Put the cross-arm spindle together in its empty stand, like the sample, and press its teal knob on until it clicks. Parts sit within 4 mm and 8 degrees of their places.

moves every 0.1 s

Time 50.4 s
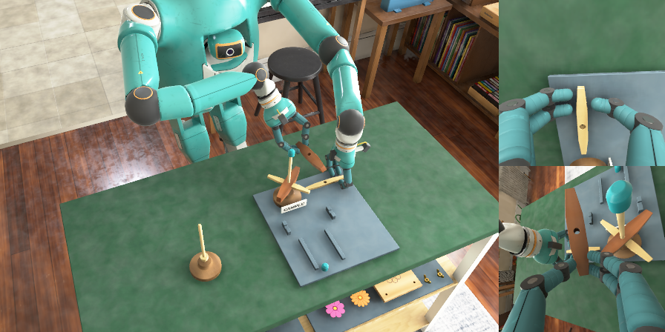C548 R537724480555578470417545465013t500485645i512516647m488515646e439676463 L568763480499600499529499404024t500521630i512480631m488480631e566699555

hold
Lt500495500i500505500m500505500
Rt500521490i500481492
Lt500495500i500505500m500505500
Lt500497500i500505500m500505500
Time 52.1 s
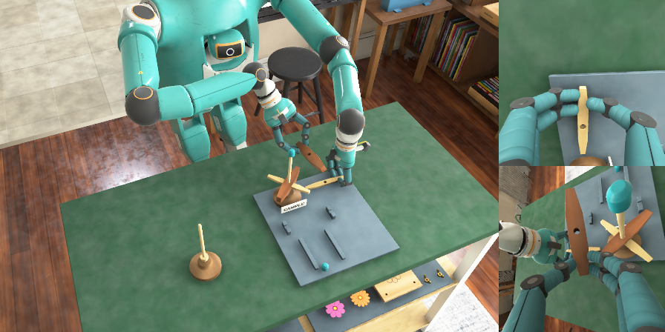C548 R537724480555578470417545465013t500485645i512516647m488515646e439676463 L568762480499600499529499404008t500514630i512490631m488489631e566698555

L500491500
L500489500
L500484501499500501500
L501480504497499502500
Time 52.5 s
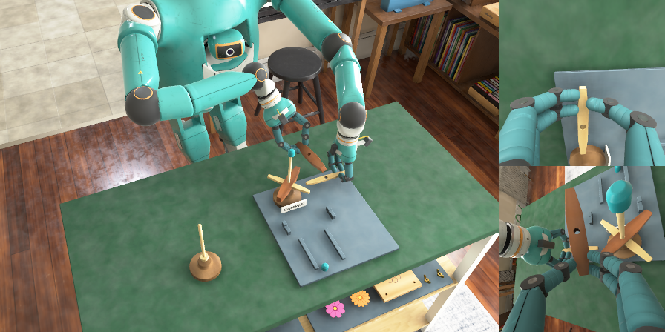C548 R537724480555578470417545465013t500485645i512516647m488515646e439676463 L569756480498600498530498404008t500514630i512490631m488489631e568697556

L502482514493496505500
L504486523490494508500
L507488530489493510500
R501500502 L507489533489493511500
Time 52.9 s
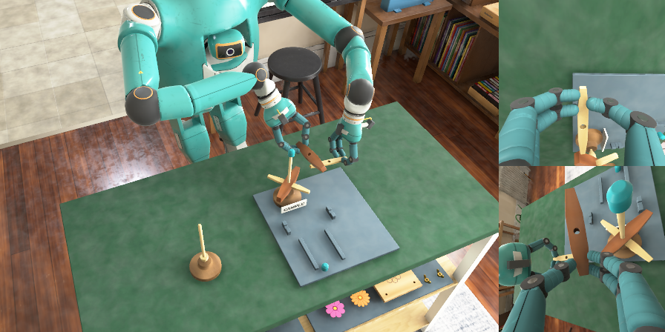C548 R537724480555578470418545465013t500485645i512516647m488515646e439676463 L570749491488598482539488409008t500514630i512490631m488489631e581701572

R502501510498499503500 L507492535490493512500e521519554
R504502521496497506500 L508494535491493512500
R509505534495493508500 L509496535492493513500
R512508542494490509500 L510497535492494514500
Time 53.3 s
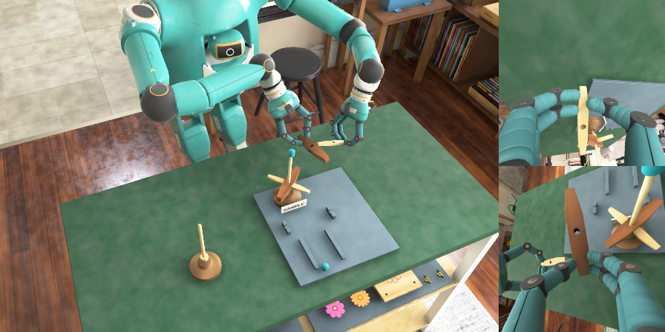C548 R540726491550581470417535457013t500485645i512516647m488515646e448675465 L573747506473590466551484416008t500514630i512490630m488489631e588708596

R513508540492491512500 L511501532493495514500
R513507534491494515500 L511503527494496512500
R512505526491497516500 L508504519495498509500
R511503520492500516500 L505505512497499507500
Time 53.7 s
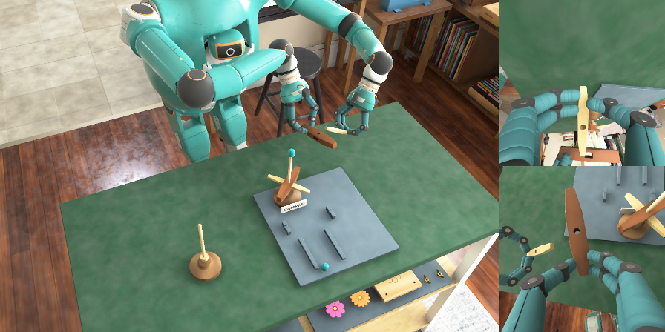C548 R545729505533586462416509447013t500485645i512516647m488515646e469672475 L577748516461581457558485420008t500514630i512490630m488489631e589712614

R509501515492501516500 L502504505
R507501512493502515500
R505500509495502511500 L500500500
R503500506497501506500
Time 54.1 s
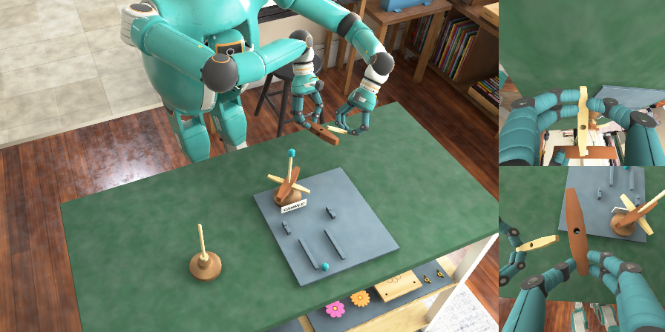C548 R547730510515587453415488449013t500485645i512516647m488515646e483669487 L578748517460580456559486420008t500514630i512490630m488489631e588712615

R501500502498500503500
R500500501
hold
hold
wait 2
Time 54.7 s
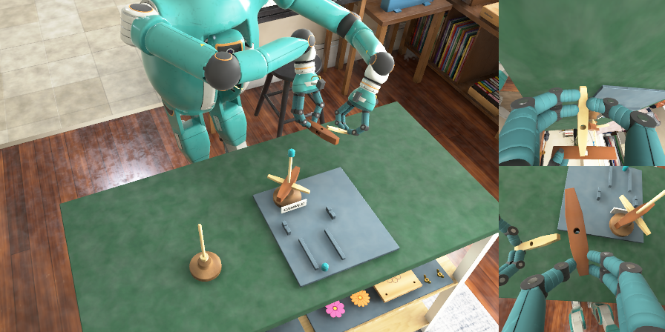C548 R547730511514587453415486449013t500485645i512516647m488515646e485669488 L578748517460581456559486420008t500514630i512490630m488489631e588712616

Lt500493495i500503499
hold
hold
L499499499499498499500
